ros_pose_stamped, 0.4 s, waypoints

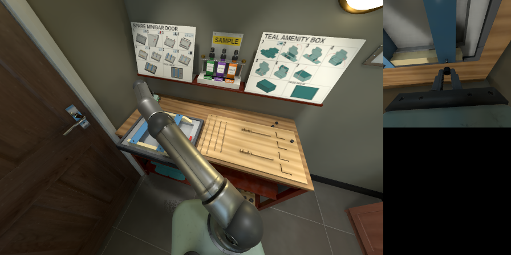R 738 349 117, 40 -16 -90, 37 93 0, 17. Base. Camera 10 145 697, 65 -4 -75, -6 -100 0
pose: {position: {x: 0.7375, y: 0.3490, z: 0.1167}, orientation: {x: 0.183, y: 0.957, z: -0.043, w: 0.219}}
gripper: {position: 0.0167}
base: {forward: 0.0000, left: 0.0000, turn_left: 0.000}

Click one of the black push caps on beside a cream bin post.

pose: {position: {x: 0.7297, y: 0.3525, z: 0.1129}, orientation: {x: 0.183, y: 0.957, z: -0.043, w: 0.219}}
gripper: {position: 0.0001}
base: {forward: 0.0001, left: 0.0000, turn_left: 0.000}
